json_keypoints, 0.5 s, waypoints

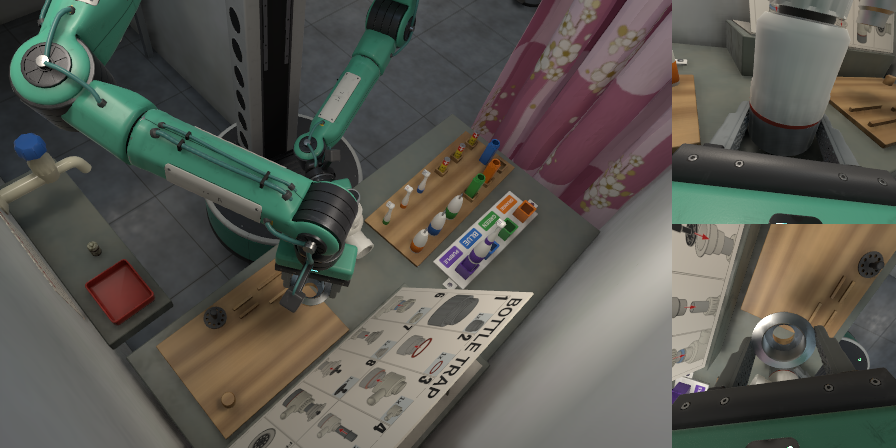R 648 -317 964, 1 -1 -100, -68 -74 1, 65. L 538 -175 820, 97 -24 -9, -24 -97 1, 71. Base. Camera 887 -514 1696, -37 34 -86, 52 85 11
{"right": {"points": [646.9, -314.9, 1083.8, 676.6, -285.1, 963.5, 618.9, -348.1, 964.1]}, "left": {"points": [421.9, -146.4, 831.3, 526.9, -219.2, 820.6, 548.7, -131.1, 819.9]}, "base": [0.0, 0.0, 0.000]}

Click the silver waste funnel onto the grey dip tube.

{"right": {"points": [562.7, -209.9, 1157.4, 595.3, -196.8, 1037.3, 530.6, -227.3, 1037.7]}, "left": {"points": [421.9, -146.2, 831.3, 527.6, -216.2, 820.7, 548.0, -133.9, 819.8]}, "base": [0.1, 0.0, 0.000]}
